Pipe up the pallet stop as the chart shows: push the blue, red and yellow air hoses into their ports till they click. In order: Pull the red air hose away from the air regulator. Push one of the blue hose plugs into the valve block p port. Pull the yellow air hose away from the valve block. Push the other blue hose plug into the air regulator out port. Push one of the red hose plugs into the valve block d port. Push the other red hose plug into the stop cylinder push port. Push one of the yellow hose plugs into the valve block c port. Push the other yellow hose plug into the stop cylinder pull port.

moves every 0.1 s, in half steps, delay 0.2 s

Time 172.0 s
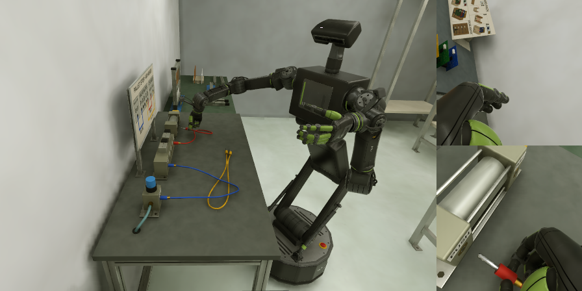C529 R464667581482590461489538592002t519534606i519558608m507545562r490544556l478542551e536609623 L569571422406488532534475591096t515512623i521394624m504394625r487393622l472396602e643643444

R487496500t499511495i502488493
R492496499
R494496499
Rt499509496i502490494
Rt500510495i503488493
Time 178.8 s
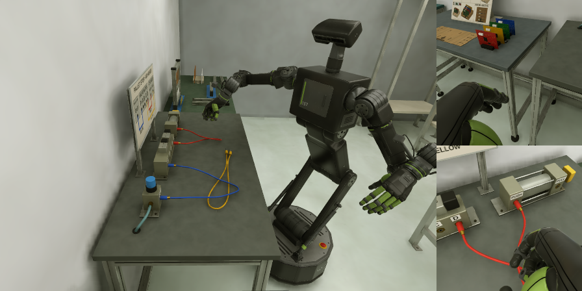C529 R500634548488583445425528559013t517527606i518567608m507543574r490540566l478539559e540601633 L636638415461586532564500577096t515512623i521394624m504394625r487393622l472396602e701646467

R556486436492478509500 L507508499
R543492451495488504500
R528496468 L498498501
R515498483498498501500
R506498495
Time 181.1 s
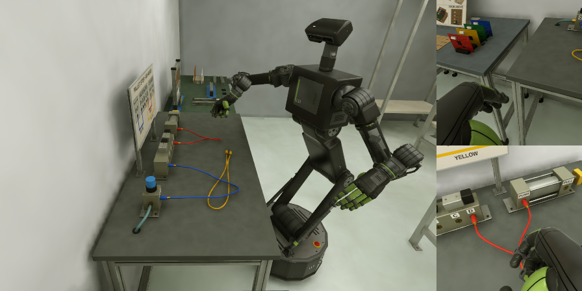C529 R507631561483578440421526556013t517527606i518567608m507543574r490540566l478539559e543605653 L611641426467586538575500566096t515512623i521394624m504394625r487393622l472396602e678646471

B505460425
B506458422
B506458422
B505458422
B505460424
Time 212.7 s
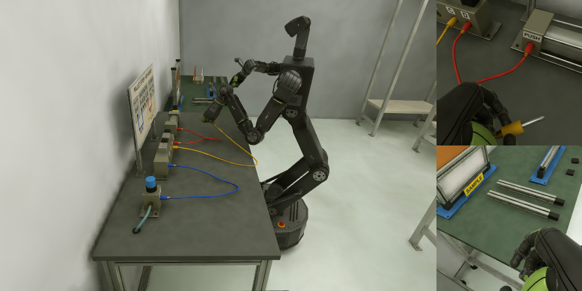C529 R527631692448578465476526594013t517527606i518567608m507543574r490540566l478539560e611606736 L492654600488584553556462573001t517465606i519442607m507455563r490458556l478458551e555653552

L473506556514464499500e467478529
L468512553514464499500e468480530
L465516550514466499500e469480529
L458520548516466501500e469476529
L450526547514466502500e477478536
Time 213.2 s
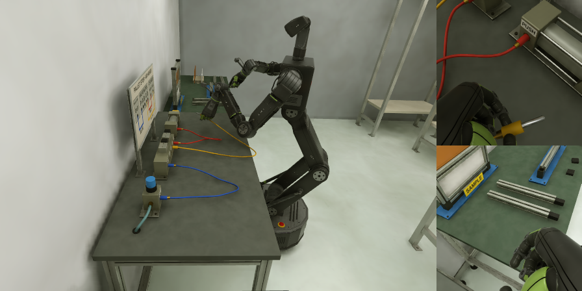C529 R527631692448578465476526594013t517527606i518567608m507543574r490540566l478539559e611606736 L483657616470577556529452583001t517465606i519442607m507455563r490458556l478458551e545647559

L445530540511474501500e483482544
L448530531507484502500e488484540
L461524518504490502500e491488527
L475516510
L490506503
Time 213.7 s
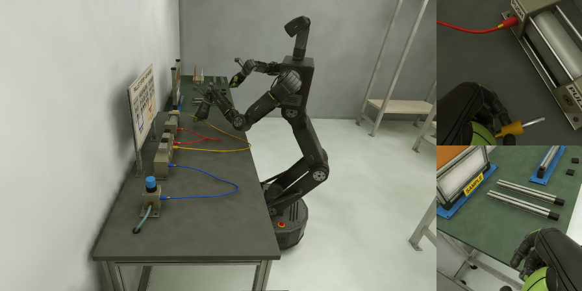C529 R527631692448578465476526594013t517527606i518567608m507543574r490540566l478539559e611605736 L469665626458573554512445583001t517465606i519442607m507455563r490458556l478458551e540642568

L497498500
hold
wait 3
L504498495
hold
hold
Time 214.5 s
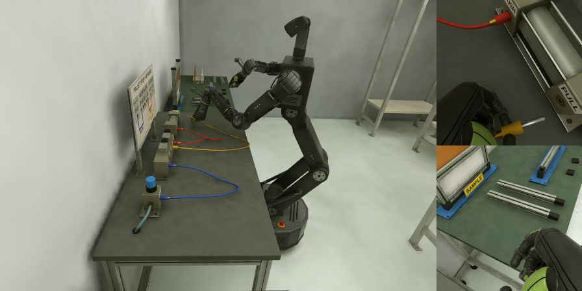C529 R527631692448578465476526594013t517527606i518567608m507543574r490540566l478539559e611605736 L468666627457572554512445583001t517465606i519442607m507455563r490458556l478458551e540642569

L500498497t505480487r500499500
hold
hold
hold
hold
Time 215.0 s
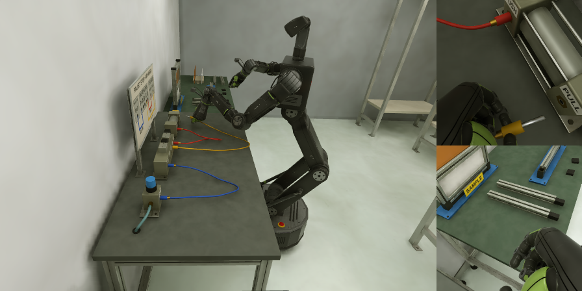C529 R527631692448578465476526594013t517527606i518567608m507543574r490540566l478539559e611605736 L468666626457572554512445583002t518465605i519442607m507455563r490457556l478458551e540642569

hold
hold
hold
hold
hold
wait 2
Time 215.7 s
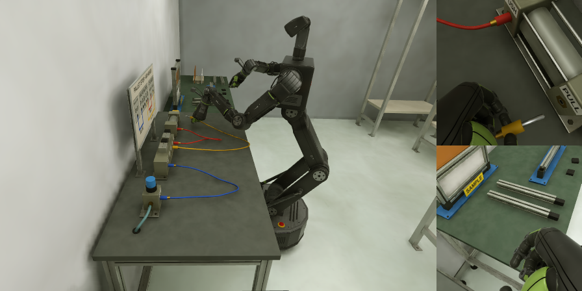C529 R527631692448578465476526594013t517527606i518567608m507543574r490540566l478539560e611605736 L468666626457572554512445583002t518465605i519442607m507455563r490457556l478458551e540642569

hold
hold
hold
hold
hold
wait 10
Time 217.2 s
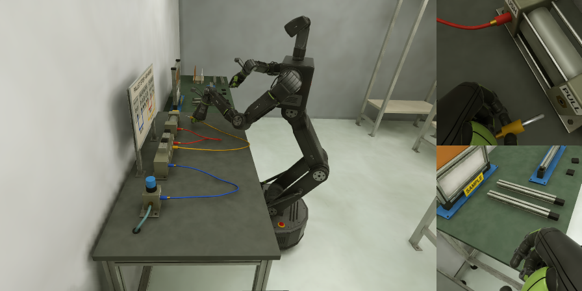C529 R527631692448578465476526594013t517527606i518567608m507543574r490540566l478539559e611605736 L468666626457572554512445583001t519465605i519442607m507455563r490457556l478458551e540642569

hold
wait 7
L498500497500500497500
L493502498501498494500
L487502500501496489500
L482504499501494482500
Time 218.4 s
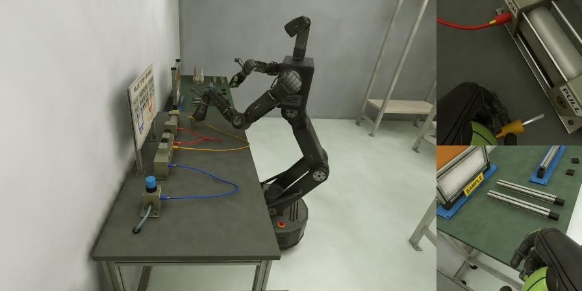C529 R527631692448578465476526594013t517527606i518567608m507543574r490540566l478539560e611605736 L467667626459573554510445583001t519465605i519442607m507455563r490457556l478458551e540641570

L477500500503494478500
L477498500503494478500
L479496499502496483500
L483496498501498489500
L486496495501498494500
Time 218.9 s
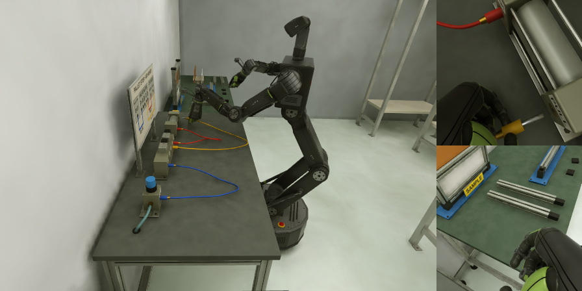C529 R527631692448578465476526594013t517527606i518567608m507543574r490540566l478539560e611605736 L461668627470579554496443582001t519465605i519442607m507455563r490457556l478458551e533632576

L489496496
L490496497
L495498496
L498498497
L500498497
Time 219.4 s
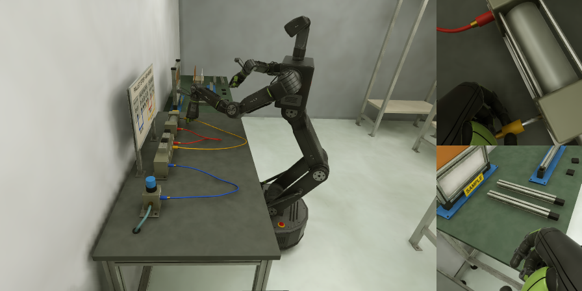C529 R527631692448578465476526594013t517527606i518567608m507543574r490540566l478539559e611605736 L458668627472579554494442582001t519465605i519442607m507455563r490457556l478458551e531629578

hold
Lt502480489i504521485
hold
hold
hold
L492496499
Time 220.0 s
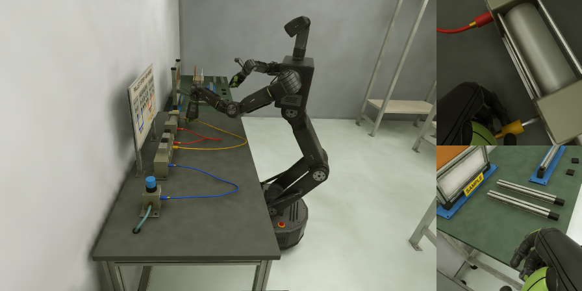C529 R527631692448578465476526594013t517527606i518567608m507543574r490540566l478539559e611605736 L458668627472579554494443582001t518465605i519442607m507455563r490457556l478458551e531629578

L483496498
L479494499
L479494499
L484494499
L492496499
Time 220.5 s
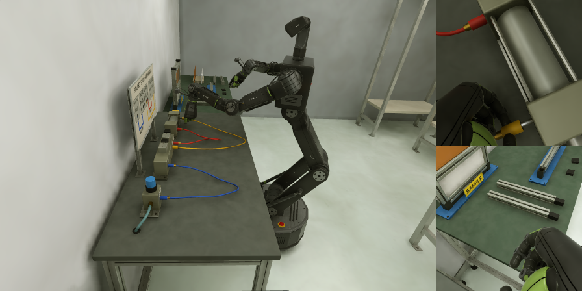C529 R527631692448578465476526594013t517527606i518567608m507543574r490540566l478539560e611605736 L454667627472580554493443582001t517465605i519442607m507455563r490457556l478458551e529625580

hold
hold
L486494498
L479492499
L476492498
L470492498t505480488i505521486
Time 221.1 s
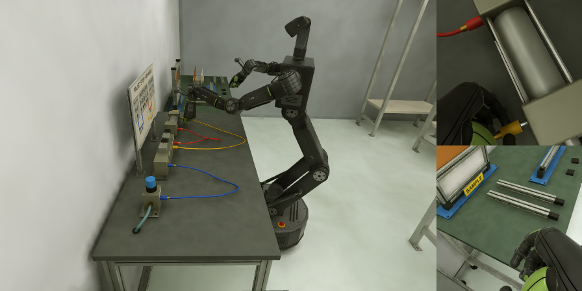C529 R527631692448578465476526594013t517527606i518567608m507543574r490540566l478539560e611606736 L454668627472580554493443582001t516465605i518442607m507455563r490457556l478458551e528623581

L470494498
L476494498
hold
hold
hold
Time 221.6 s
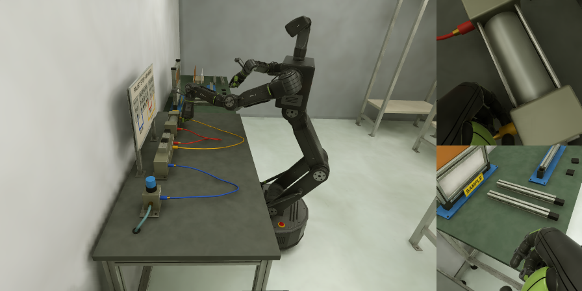C529 R527631692448578465476526594013t517527606i518567608m507543574r490540566l478539560e611606736 L451668627472580553493443582001t515464604i518442607m507455563r490457556l478458551e527619582

L489496496
L496496495
L504498495
L508498494
L508498494
